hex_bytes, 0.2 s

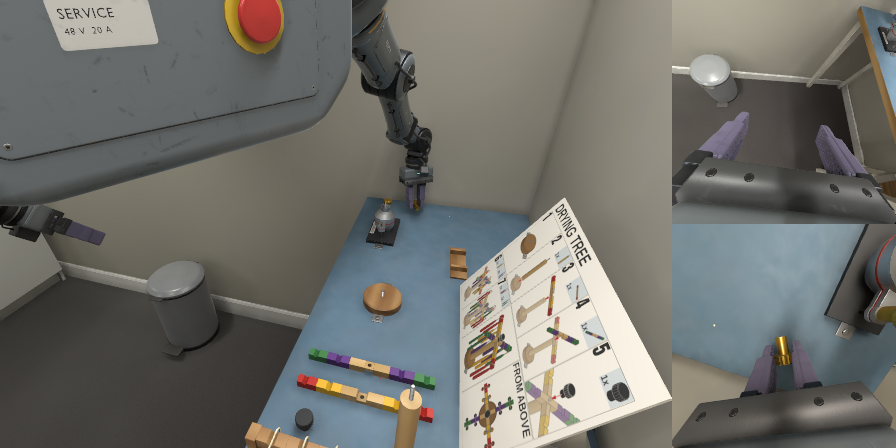R 244 549 995, 4 99 -13, -97 1 -24, 25. L -564 407 633, 37 77 52, 87 -11 -47, 94. Camera 587, -1 53 85, 100 3 0

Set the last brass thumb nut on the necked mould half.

81E80B6B38137BB81FFFF7FE8017FE800800800000
